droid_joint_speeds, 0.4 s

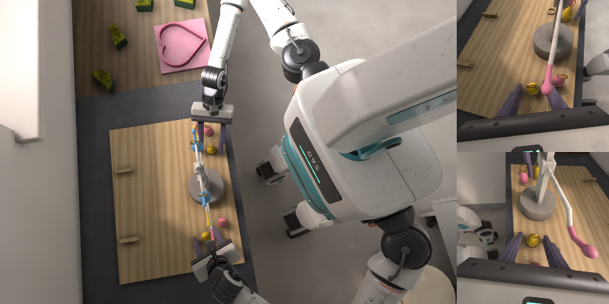R joints 75 93 -110 137 -100 29 -23, 324 -217 884, 31 55 -77, 87 -50 0, 56. L joints 58 39 -70 102 -98 65 -30, 454 38 884, 5 -54 -84, -100 -9 0, 56. Torso joints 394. Base. Camera 394 74 1915, -11 -24 -96, -91 41 0

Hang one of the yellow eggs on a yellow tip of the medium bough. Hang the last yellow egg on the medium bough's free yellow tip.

[0.00, 0.00, 0.00, 0.00, 0.01, 0.00, -0.01, 0.78, 0.00, 0.00, 0.00, 0.00, 0.00, 0.00, 0.00, 0.78, 0.000, 0.000, 0.000, 0.000]
